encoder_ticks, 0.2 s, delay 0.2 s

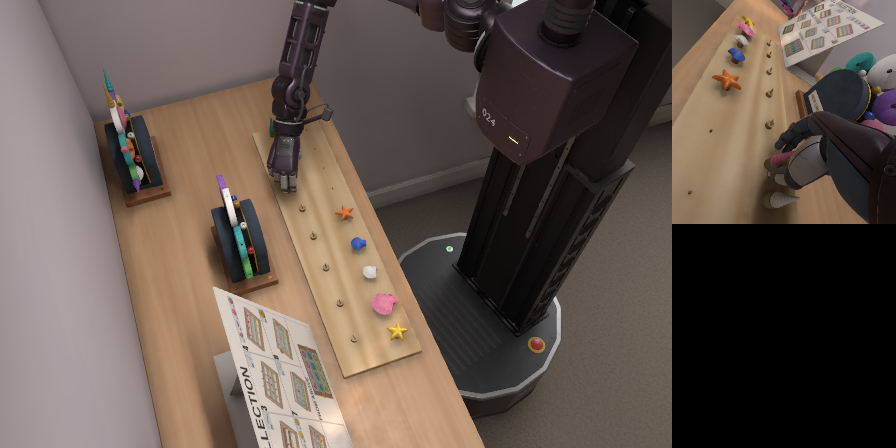R joints 76 78 -125 103 -68 11 132, 370 -307 40, -1 0 -100, 71 71 -1, 22, tips 13 22 104, 20 56 106, 6 57 105, -8 33 56, -18 33 50. Torso joints 696. Base. Camera 785 458 1215, -31 -44 -84, -82 57 0
2916,2938,631,3225,1270,2178,3550,22,13,22,104,20,56,106,6,57,105,-8,33,56,-18,33,50,696,0,0,2048

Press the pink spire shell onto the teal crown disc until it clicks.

2917,2939,631,3225,1269,2178,3550,10,13,28,104,20,48,106,6,50,105,-8,33,55,-17,32,50,696,0,0,2048
